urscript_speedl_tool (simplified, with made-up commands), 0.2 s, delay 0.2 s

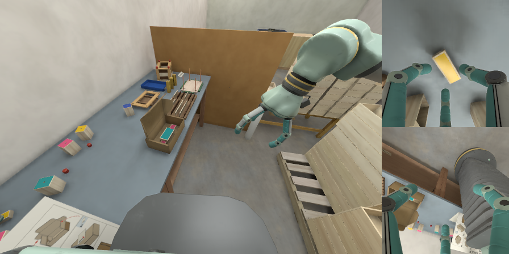R 207 296 285, -26 97 2, -27 -5 -96, 112, tips 0 -64 147, 55 32 147, -56 33 147. L -763 584 89, -3 100 5, -61 -6 79, 58, tips 0 37 146, 32 -18 147, -32 -19 146. Base. Head 3 45. Camera 633, 0 71 71, 100 0 0

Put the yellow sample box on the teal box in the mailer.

right: speedl(in_tool([0.000, 0.000, 0.000, 0.00, 0.00, 0.00]), a=5)
right: rq_move(53)
right: set_thumb([0.000, 0.000, 0.000])
right: set_index([0.000, 0.000, 0.000])
right: set_middle([0.000, 0.000, 0.000])
left: speedl(in_tool([0.000, -0.003, 0.031, 0.00, 0.00, 0.00]), a=5)
left: rq_move(149)
left: set_thumb([0.000, 0.000, 0.000])
left: set_index([0.000, 0.000, 0.000])
left: set_middle([0.000, 0.000, 0.000])
set_base([0.000, 0.000, 0.00])
set_head([0.00, 0.00])
